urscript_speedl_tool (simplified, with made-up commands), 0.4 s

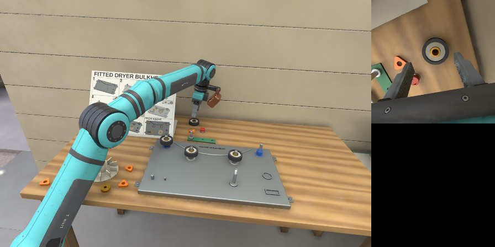R 71 518 1019, -13 99 3, 25 1 97, 67. Camera 595, 2 50 86, 100 -4 0

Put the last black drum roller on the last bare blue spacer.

speedl(in_tool([0.002, 0.004, 0.018, -0.01, -0.01, 0.04]), a=5)
rq_move(100)
